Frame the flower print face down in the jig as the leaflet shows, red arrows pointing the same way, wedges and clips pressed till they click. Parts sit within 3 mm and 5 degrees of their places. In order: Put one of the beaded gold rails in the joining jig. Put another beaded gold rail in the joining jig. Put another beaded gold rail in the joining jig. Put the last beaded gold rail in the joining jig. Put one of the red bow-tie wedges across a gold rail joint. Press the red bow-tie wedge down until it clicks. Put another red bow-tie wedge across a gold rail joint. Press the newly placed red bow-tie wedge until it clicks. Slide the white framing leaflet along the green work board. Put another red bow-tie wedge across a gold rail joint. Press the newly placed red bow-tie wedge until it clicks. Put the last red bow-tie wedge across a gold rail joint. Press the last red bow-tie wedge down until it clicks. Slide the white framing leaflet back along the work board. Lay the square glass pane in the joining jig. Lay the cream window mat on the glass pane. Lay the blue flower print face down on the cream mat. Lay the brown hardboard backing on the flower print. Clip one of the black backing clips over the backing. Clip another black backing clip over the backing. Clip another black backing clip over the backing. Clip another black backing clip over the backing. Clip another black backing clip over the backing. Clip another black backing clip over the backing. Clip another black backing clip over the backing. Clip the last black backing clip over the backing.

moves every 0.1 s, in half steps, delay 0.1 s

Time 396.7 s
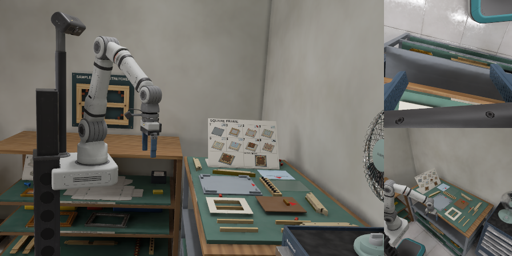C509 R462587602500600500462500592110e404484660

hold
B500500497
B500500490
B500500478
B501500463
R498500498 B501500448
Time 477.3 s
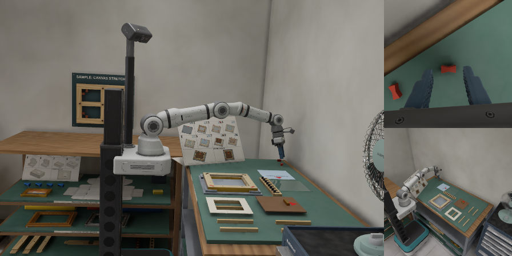C509 R646628786524597490461500408040e543557767

R500524500
R500534502500504500500
R500532502502504498500
R500532500
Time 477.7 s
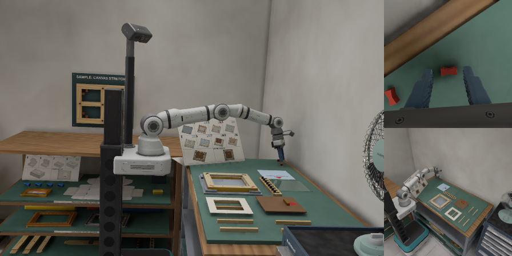C509 R646633787523597489458500409040e544560767

R500526498500502500475
R500516500
hold
hold
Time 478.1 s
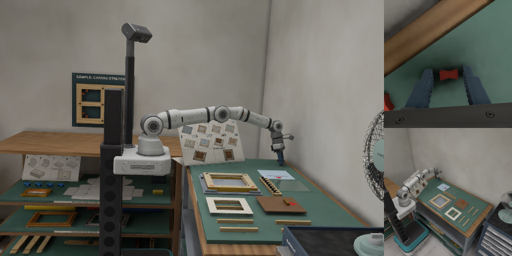C509 R646638787523597489457500410034e544563767

hold
hold
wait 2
R500476498
R496454494500502500500
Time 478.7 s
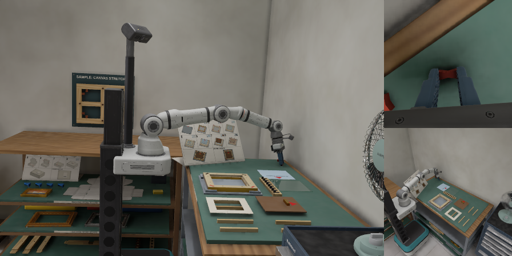C509 R646638787523597489457500410023e544563768

R481436477500512500500
R461440453500526500500
R439460424502546500500
R420484403502560500500
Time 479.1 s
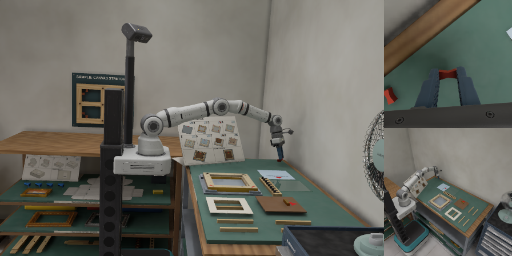C509 R642627782523597487449501414023e541549765

R413498394500566502500
R411498394498566502500
R411500394498566502500
R409500394500566502500
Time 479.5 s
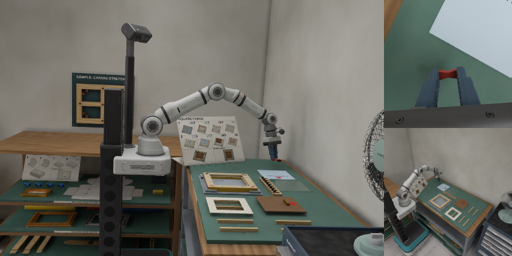C509 R626625761515597479417501444023e534529757

R409500394500566502500
R409500394500566502500
R409500394500566502500
R410500396500566502500
